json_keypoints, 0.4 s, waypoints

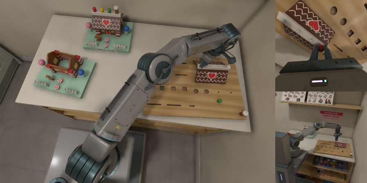R 597 -453 108, 0 -1 -100, -76 65 0, 19. Base. Camera 144 -149 797, 34 5 -94, 13 -99 0
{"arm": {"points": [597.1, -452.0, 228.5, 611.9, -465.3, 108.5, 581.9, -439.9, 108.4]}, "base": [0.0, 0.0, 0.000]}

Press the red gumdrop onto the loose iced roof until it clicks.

{"arm": {"points": [596.7, -452.6, 224.5, 617.3, -469.9, 104.5, 576.5, -435.3, 104.4]}, "base": [0.0, 0.0, 0.001]}
